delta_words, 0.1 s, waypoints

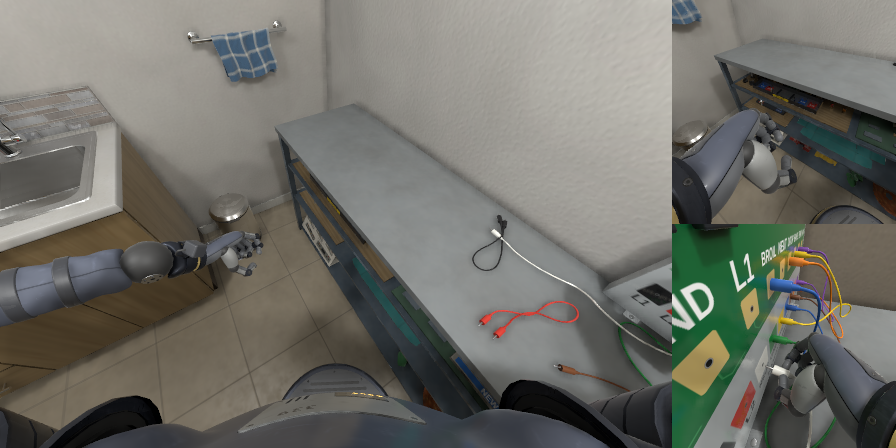R 771 529 82, 48 84 26, 46 1 -89, 1, tips 17 35 107, 18 57 109, 6 45 62, -10 43 55, -22 42 50. L -194 506 280, 57 82 -8, -14 0 -99, 13, tips 17 -27 107, 17 -67 107, 7 -44 74, -10 -40 66, -22 -39 60. Base. Head -2 52. Camera 595, 0 79 62, 100 0 0

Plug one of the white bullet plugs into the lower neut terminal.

R left 6 up 1 near 4 tipright 1 close 1t504521486i505476482m500501499r499501499l501501500 L left 1 near 1 tipaway 0 open 1t500500501i501500500m500500500r500500500l500500499 B500500501
